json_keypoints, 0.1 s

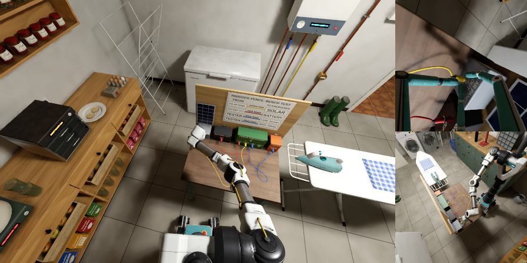R 769 5 850, 43 -9 -90, 87 -20 44, 23, tips 0 -13 167, 18 10 200, -18 10 200. Base. Camera 50 0 2001, 56 3 -83, 6 -100 0
{"arm": {"points": [717.2, 16.1, 958.0, 750.4, 9.2, 840.9, 787.8, 0.6, 859.8], "thumb": [0.0, -13.1, 167.0], "index": [17.7, 10.1, 199.9], "middle": [-17.6, 9.6, 199.5]}, "base": [0.0, 0.0, 0.000]}

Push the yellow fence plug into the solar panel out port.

{"arm": {"points": [706.7, 17.2, 957.0, 739.9, 10.0, 840.0, 777.4, 2.2, 858.9], "thumb": [0.0, -13.2, 167.1], "index": [18.3, 9.6, 199.0], "middle": [-18.2, 9.3, 199.7]}, "base": [0.0, -0.1, 0.000]}
